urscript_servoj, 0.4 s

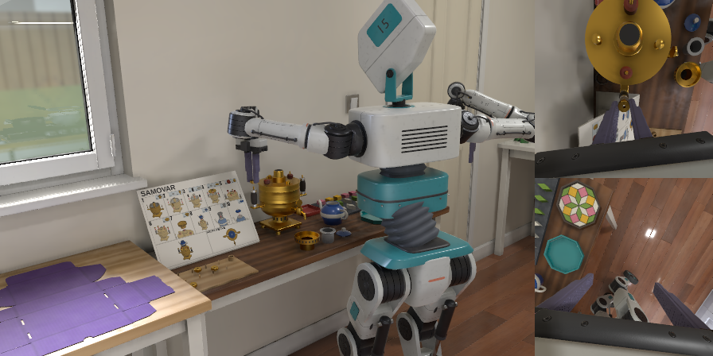R joints 138 100 -105 143 -67 115 -73, 221 -360 299, 0 0 -100, -85 -53 0, 128. L joints 106 54 -106 83 100 -88 146, 515 360 237, 0 0 -100, -88 -47 0, 23. Torso joints 357. Base. Camera -1276 957 730, 91 -33 -25, -35 -93 -4
servoj([2.4129, 1.7486, -1.8317, 2.4913, -1.1754, 2.0124, -1.2759]) # right
rq_move(0) # right
servoj([1.8586, 0.9462, -1.8583, 1.4560, 1.7428, -1.5397, 2.5459]) # left
rq_move(209) # left
set_torso([0.357])
set_base([0.000, 0.000, 0.0000])

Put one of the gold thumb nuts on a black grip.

servoj([1.8508, 0.9516, -1.8587, 1.4645, 1.7364, -1.5281, 2.5474]) # left
rq_move(255) # left
set_base([0.000, 0.000, -0.0002])
